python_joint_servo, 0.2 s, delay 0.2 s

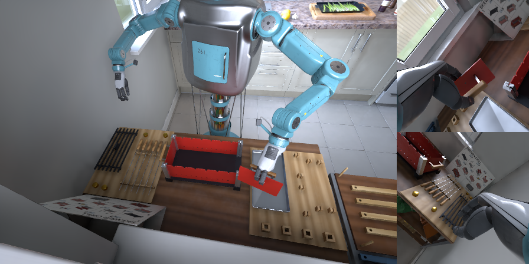R joints -24 70 14 116 72 -49 -7, 378 -401 237, 0 0 -100, 91 42 0, 26, tips 15 26 124, 22 68 126, 4 67 126. L joints 39 67 -44 97 53 -53 29, 509 415 248, 1 1 -100, -100 -1 -1, 39, tips 15 -20 124, 21 -73 125, 4 -74 126. Torso joints 424. Base. Camera 908 430 921, -53 -37 -76, -49 87 -8
right.servo_j([-0.413, 1.225, 0.240, 2.020, 1.258, -0.850, -0.122])
right.gripper.move(0.026)
right.move_thumb(0.015, 0.026, 0.124)
right.move_index(0.022, 0.068, 0.126)
right.move_middle(0.004, 0.067, 0.126)
left.servo_j([0.686, 1.169, -0.772, 1.696, 0.932, -0.928, 0.511])
left.gripper.move(0.039)
left.move_thumb(0.015, -0.020, 0.124)
left.move_index(0.021, -0.073, 0.125)
left.move_middle(0.004, -0.074, 0.126)
torso.move(0.424)
base.move(0.000, 0.000, 0.000)

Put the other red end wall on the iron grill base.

right.servo_j([-0.414, 1.224, 0.242, 2.020, 1.258, -0.850, -0.123])
right.move_index(0.021, 0.067, 0.126)
left.servo_j([0.660, 1.237, -0.784, 1.743, 1.182, -0.821, 0.149])
left.gripper.move(0.024)
left.move_thumb(0.018, -0.053, 0.114)
left.move_index(0.021, -0.051, 0.118)
left.move_middle(0.004, -0.062, 0.122)
